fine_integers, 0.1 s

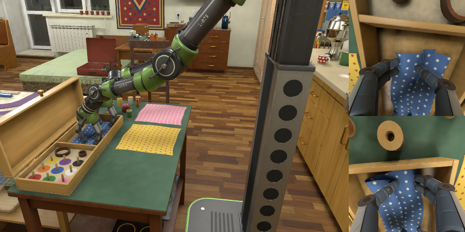R 666 -104 788, 0 0 -100, -100 1 0, 31, tips 0 -25 145, 12 23 146, -12 23 146. L 667 77 788, 0 0 -100, 100 -1 0, 31, tips 0 25 146, 12 -23 147, -12 -23 147. Base. Camera 178 1027 1371, 11 -90 -42, -99 -13 1
66600,-10371,78750,-22121,22289,47,3061,0,-2461,14541,1152,2301,14643,-1152,2319,14642,66702,7740,78797,-22305,-22059,26,3067,0,2464,14571,1151,-2304,14670,-1152,-2324,14696,0,0,0

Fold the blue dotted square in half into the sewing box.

66969,-10425,78707,-22126,22287,45,3888,0,-2900,14543,1151,2662,14641,-1152,2761,14642,67069,7819,78739,-22305,-22057,25,3821,0,2848,14571,1151,-2713,14668,-1152,-2745,14691,12,3,1
